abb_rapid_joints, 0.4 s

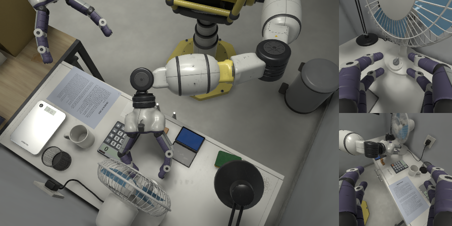R joints 104 53 -47 102 -79 86 -84, 727 -298 337, 53 58 -61, 75 -66 3, 202, tips 29 -117 235, 29 116 235, -29 116 235, -29 -116 235. L joints 110 6 -95 72 -135 87 -4, 1036 64 107, 81 30 -50, 35 -94 0, 80, tips 29 53 234, 29 -53 235, -29 -53 235, -29 53 235. Torso joints 300. Camera 1163 274 1116, -34 -19 -92, -34 94 -7
T_ROB_R: MoveAbsJ [103.7,52.9,-46.9,101.6,-79.0,85.6,-83.7], vmax, fine, tool0;
T_ROB_R: g_MoveTo 201.7;
T_ROB_R: Set_thumb [29.5,-116.6,234.6];
T_ROB_R: Set_index [29.5,116.4,234.7];
T_ROB_R: Set_middle [-29.5,116.4,234.7];
T_ROB_R: Set_ring [-29.5,-116.4,234.7];
T_ROB_L: MoveAbsJ [110.1,6.3,-94.5,72.0,-134.7,87.5,-3.9], vmax, fine, tool0;
T_ROB_L: g_MoveTo 79.9;
T_ROB_L: Set_thumb [29.5,52.7,234.5];
T_ROB_L: Set_index [29.5,-52.8,234.7];
T_ROB_L: Set_middle [-29.5,-52.8,234.7];
T_ROB_L: Set_ring [-29.5,52.8,234.7];
Set_torso [299.7];

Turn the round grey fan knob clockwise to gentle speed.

T_ROB_L: MoveAbsJ [107.7,5.9,-98.8,68.8,-142.6,81.4,-1.4], vmax, fine, tool0;
T_ROB_L: g_MoveTo 80.3;
T_ROB_L: Set_thumb [29.5,53.2,235.2];
T_ROB_L: Set_index [29.5,-53.2,234.8];
T_ROB_L: Set_middle [-29.5,-53.2,234.8];
T_ROB_L: Set_ring [-29.5,53.2,234.8];
